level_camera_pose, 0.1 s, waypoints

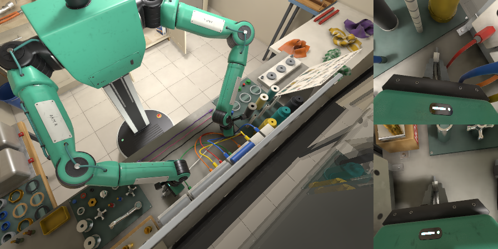R -105 906 81, -37 87 -34, -68 0 74, 13. L 272 904 398, 50 86 -4, -7 0 -100, 13. Base. Camera 923, 0 89 45, 100 0 0
R474727270463587466432500574013 L568726349550586496493500400013 B500500500

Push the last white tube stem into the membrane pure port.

R474726271464587467432500574000 L568726350550587496493500400001
